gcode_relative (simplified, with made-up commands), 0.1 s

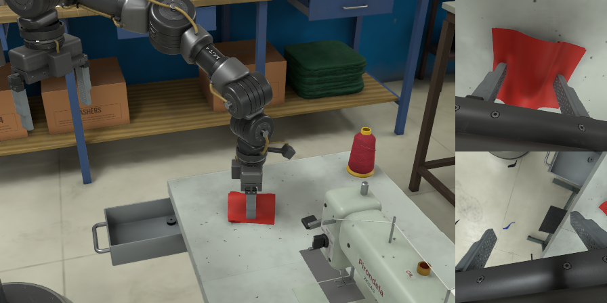R 448 87 453, 0 0 -100, 0 100 0, 110. L 606 448 115, 1 1 -100, 60 -80 0, 71. Camera 1221 -379 885, -55 66 -52, 77 64 0

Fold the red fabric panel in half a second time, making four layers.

T2 G91 G1 X0.5 Y-0.1 Z0.0 A-0.2 B0.3 C0.0 S64.9
